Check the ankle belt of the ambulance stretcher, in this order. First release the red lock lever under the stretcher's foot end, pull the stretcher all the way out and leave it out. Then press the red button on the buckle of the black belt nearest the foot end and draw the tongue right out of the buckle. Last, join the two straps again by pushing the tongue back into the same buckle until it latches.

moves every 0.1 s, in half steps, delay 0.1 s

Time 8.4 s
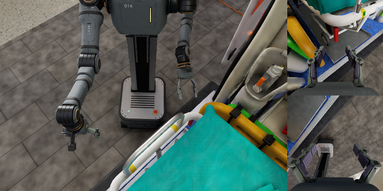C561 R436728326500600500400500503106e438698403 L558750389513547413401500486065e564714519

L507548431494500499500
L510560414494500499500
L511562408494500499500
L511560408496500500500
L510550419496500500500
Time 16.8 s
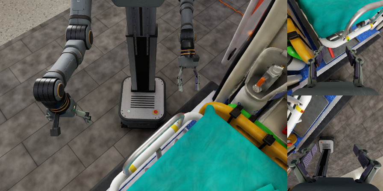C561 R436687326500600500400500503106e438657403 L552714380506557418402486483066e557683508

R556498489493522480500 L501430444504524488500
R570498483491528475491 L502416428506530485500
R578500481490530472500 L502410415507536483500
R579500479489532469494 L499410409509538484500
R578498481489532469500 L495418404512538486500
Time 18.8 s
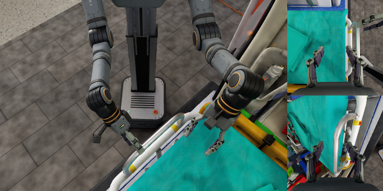C561 R495699305548577457448564556071e457665410 L544664298462586465432499573069e558643395

R516526491
hold
hold
R496498503499500502460
R496498503500500500460
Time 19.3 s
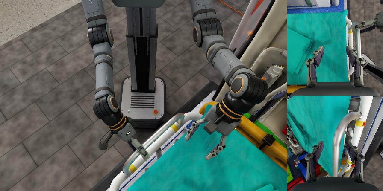C561 R498702303548577457447564556071e457662409 L544663298462586464432500573069e558643395

R496498503500500500460
R497496505500500500460
R497496505500500500460
R499496506500500500460
hold
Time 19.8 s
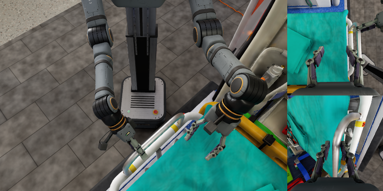C561 R497703303547577458447563557025e457662409 L544664298463586464432501573069e558643395

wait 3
L500498504
hold
hold
L501498507
hold
hold
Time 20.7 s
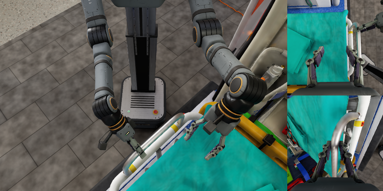C561 R497703303547577458448563557025e457662409 L544663298463586464432501573069e558643395

hold
hold
R501490503
R499490506496498498500
R494490511
R490490515499496497500
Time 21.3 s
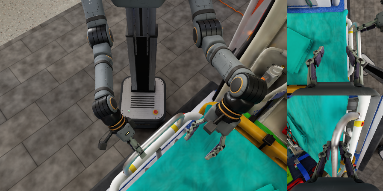C561 R497703303548577457448564557025e457663409 L544664298463586464432500573069e558643395

R484490521
R478490529500494496500
R468492538
R462492545502494496500 L492492514
R451496553505494498500 L490490515
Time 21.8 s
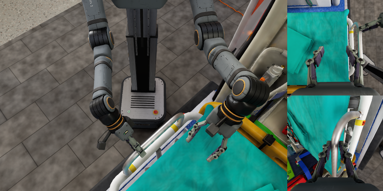C561 R496702305551575458448566555025e456667412 L545665297462586465431500573069e558644395

R443500560508494498500 L488490514
R436504563508492498500
R433508566510492499500
R432510568512492499500
R432510568512492499500
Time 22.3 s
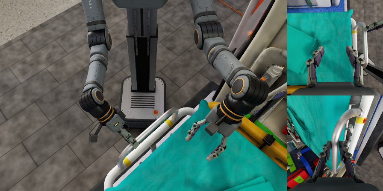C561 R488701314556574463449567554024e450674417 L545664298462586464432500573069e558644395

R432512568513490498500
R431512570511490497500
R430512571511490497500
R427512577511490497500 L494496506
R422512581514488496500
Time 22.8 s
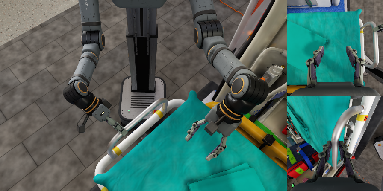C561 R476700327563572470449567554024e441681423 L545664297462586465432500573069e558643395

R417514587514488496500
R411514593514488496500
R409514598514488496500 L491492513
R408514600514486496500
R408516600514486496500
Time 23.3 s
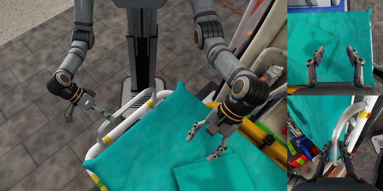C561 R463700340569568478450568554024e425685433 L545664297462586465432500573069e558644395

R409516598512488495500
R411516598512488495500
R415516595512488495500
R416516593512486495500
R419516592512486495500 L494496506
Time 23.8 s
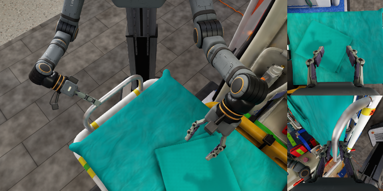C561 R447700357576563485452570553024e405684446 L544664298462586464432500573069e558643395

R418516594512486495500
R417516596512486495500
R416516598512484495500
R415516600512484495500 L493492512
R414516601512484495500
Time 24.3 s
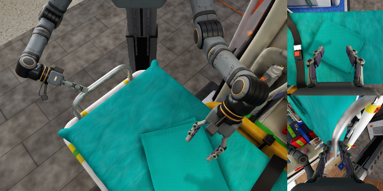C561 R432700372582556494454573551023e387673459 L545664297462586465432500573069e558643395

R416516602512482495500
R416516602512482495500
R419516600512482495500
R424516595512482495500 L494494508
R431516590509484496500
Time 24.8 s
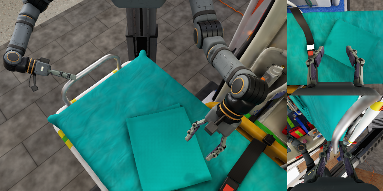C561 R417700388587549504456575549023e375659468 L544664298462586464432500573069e558643395

R436516586509484496500
R441514580506486497500
R445514577508486498500
R449514575505488498500
R452514572505488498500
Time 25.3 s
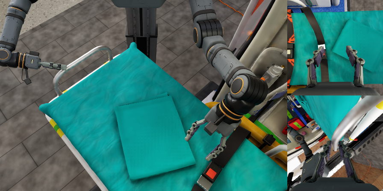C561 R405700400590542511458577547023e371650471 L545664297462586464432500573069e558643395

R454514568504488500500
R458512566506488501500
R461512563
R465512561507490504500
R468512555
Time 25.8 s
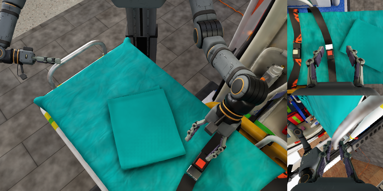C561 R397700409591539514459579546023e368643472 L544664297462586464432500573069e558643395

R473512551
R477512547504492505500
R482512542
R486512538
R489512533
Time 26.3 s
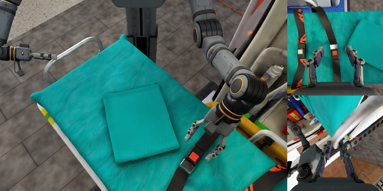C561 R392700414591538517459579546023e368640472 L544664298462586464432500573069e558643395

R493512530
hold
hold
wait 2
R500504513503498504500
R502498505500500500540
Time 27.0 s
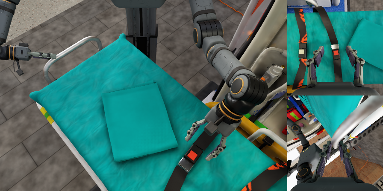C561 R392700414591538517459579546023e367639471 L544664297463586464432500573069e558643395

R500496504500500500540
R500496504500500500540
R501496503501498503540
R504496500499500502540 L504502500
R507496499499500502540
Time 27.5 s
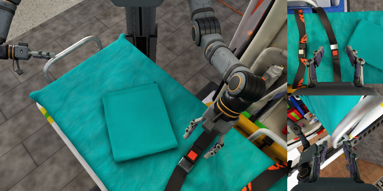C561 R391700414591537517459579546068e368641472 L543663298463586464432501573069e558643395

R505496503500500500538
hold
hold
L500498504
R499498502499502502500 L503500504
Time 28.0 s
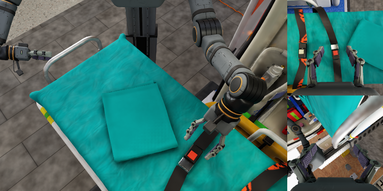C561 R391700414591537517459579546106e368641472 L543663298463586464431501573069e558643395

R481492490497506505500
R455486474494512511500
R427478458490518515500
R411476445488524518500
R415470430487526520500
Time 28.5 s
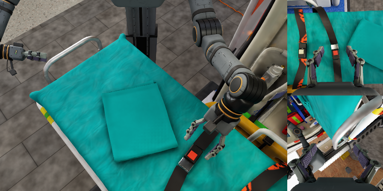C561 R383698409590543509458578546106e368641469 L544664298463586464432501573069e558643395

R438466417489528521500
R492464405490522519500
R544464401493518517500
R584464402496512512500
R601464405497512510500
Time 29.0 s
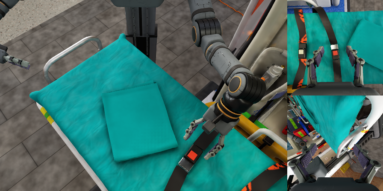C561 R376692390583555492455575548106e369644465 L543664298463586464431501573069e558643395

R605464406495512509500
R606464409494512508500
R605462411491514509500
R608462413489516508500
R612460415485520508500
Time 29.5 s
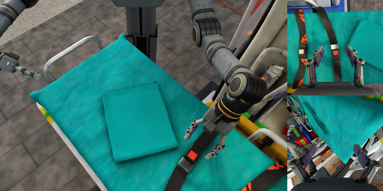C561 R398685370578560484453574549106e373654458 L543664298463586464432501573069e558643395

R614458418483522507500
R615456421481522506500
R613456420481522506500
R613456420478522507500
R613456420478522507500
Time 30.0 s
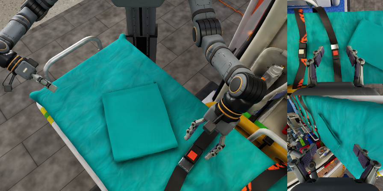C561 R421677352571562466456576547106e384666449 L544664298463586464431501573069e558643395

R617456422479520505500
R619458426480516503494
R623460432479508500500
R626460438478502499488
R630462445479496498500
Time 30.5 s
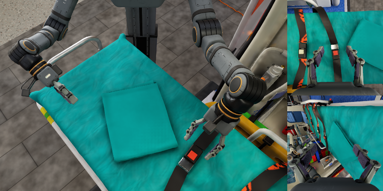C561 R445669335565558450459582541099e409679432 L544664298463586464431501573069e558643395

R633466451479490498490
R635468457478482495500
R636472462477476492486
R638472467476470489500
R639474473477466488485
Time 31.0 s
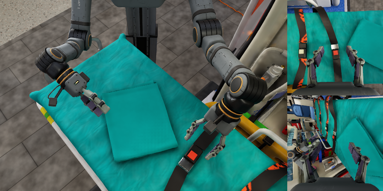C561 R473663324572547449458588523076e436679422 L544664298463586464431501573069e558643395

R640476475477462488500
R641478478477460488485
R639478477477460488500
R636478480479462489490
R616478483481468490500
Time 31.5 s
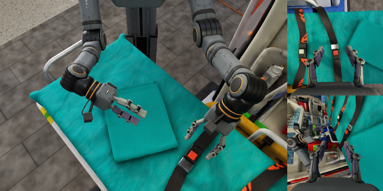C561 R502659318588534465463593497054e451669413 L544664298463586464431501573069e558643395

R592482490483474493500
R555488495489484494500
hold
hold
hold
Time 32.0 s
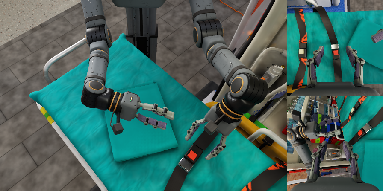C561 R518656315593527476469594484050e456662408 L544664298463586464432500573069e558643395

hold
hold
hold
R497496505
hold
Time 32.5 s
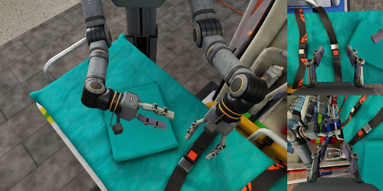C561 R518656315593527476469594484050e456662408 L544664298463586464432500573069e558643395

hold
R497496505
hold
hold
R500502504 L498502504
R498512504e498508495 L497512505e497504496
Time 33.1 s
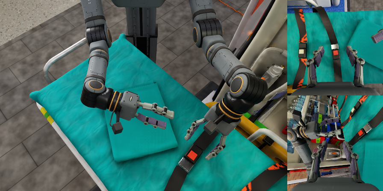C561 R518656316593527476469594484050e456662408 L544664298463586464432501573069e558643395

R497530505e498526495 L497528505e497520496
R497548505e497542496 L497548505e497538496
R498558504e497548496 L498558504e498546499
R499556502e497546496 L498558504e499546497
R498552504e498544495 L498552504e499544497
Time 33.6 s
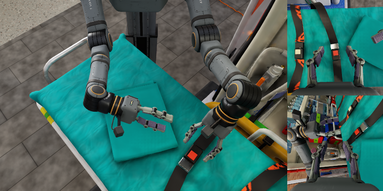C561 R518666316593527476469594484050e456671408 L544674298463586464432500573069e558652395

R498546504e498544495 L500546504e497540496
R497546505e498544495 L499546506e497540496
R497546505e498544495 L497546505e497540496
R498546504e498544495 L497546505e497540496
R498546504e498544495 L498546504e497540496
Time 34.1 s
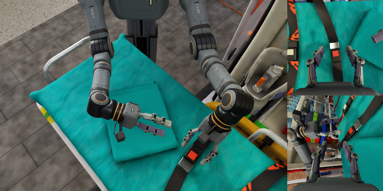C561 R518677316593527476469594484050e455682408 L544684298463586464432500573069e558663395

R498540504e499542493 L498538504e498536495
R498524504e499530493 L498524504e498522495
hold
hold
hold
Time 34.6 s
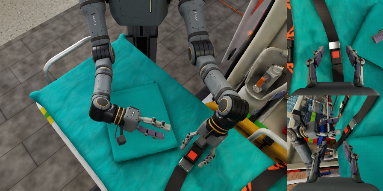C561 R518682316593527476469594484050e456688408 L544690298463586464432500573069e558669395

hold
hold
L489520492500490500500
L479540480502482501500
L473558474503478499500
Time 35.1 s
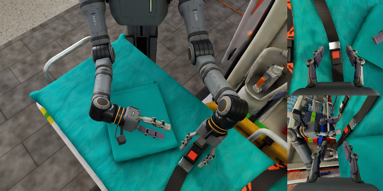C561 R518682316593527476469594484050e456688408 L543693296464586463429500570069e557669395

L475558475501482498500
L476554481
L483544486
L489528494
hold
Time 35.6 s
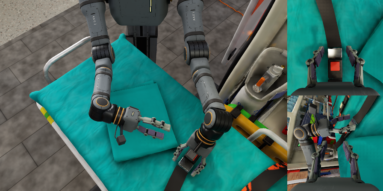C561 R517682316593527476469594484050e456688408 L539704291467586461423500564069e553669394

hold
L499498506500498500460
L499498506500498500460
L499498506500500500460
L497498505500500500460
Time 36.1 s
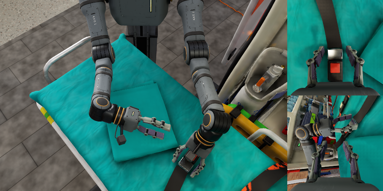C561 R518682316593527476469594484050e456688408 L539704291468586461423500564053e553669395

L498496504500500500460
L499496506500500500460
L499498506500500500460
L499498506499500502460
hold
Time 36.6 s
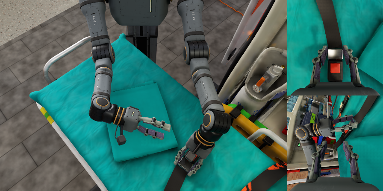C561 R518682316593527476469594484050e456688408 L539704291468586461423500564048e553669394

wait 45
L497496505
hold
hold
L496496507
hold
L496486507499498502500
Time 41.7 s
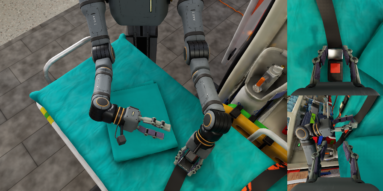C561 R518682316593527476469594484050e456688408 L538704291467586461423499564048e553669395

L494464508495492509500
L491442513492486519500
L488426523490482527500
L488420530490480531500
L489422537489478533500
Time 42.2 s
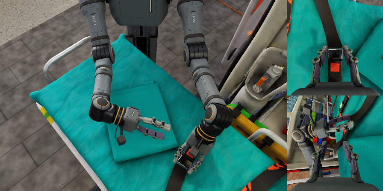C561 R518682316593527476469594484050e456688408 L537695293462580454418494557048e555677398

L491432538489476533500
L491444538490480531500
L493458530494484524500
L495474518497492514500
hold
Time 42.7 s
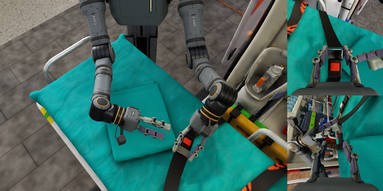C561 R518682316593527476469594484050e455688408 L536683300454567442413479545048e559687403

hold
L496496503
hold
hold
L497496505499498502500
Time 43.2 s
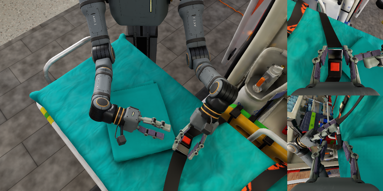C561 R518682316593527476469594484050e456688408 L536682300453567442413478545048e559686403

L496496503
L497496501
hold
hold
hold
